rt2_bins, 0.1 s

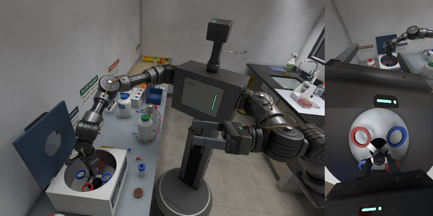R 643 -302 165, 0 0 -100, -2 -100 0, 43. L 548 158 644, 41 -91 -7, -87 -37 -32, 110. Base. Camera 890 264 940, -69 -46 -56, -59 80 7

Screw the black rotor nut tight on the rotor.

0 128 128 128 129 129 171 156 128 128 128 128 128 128 0 128 128 128
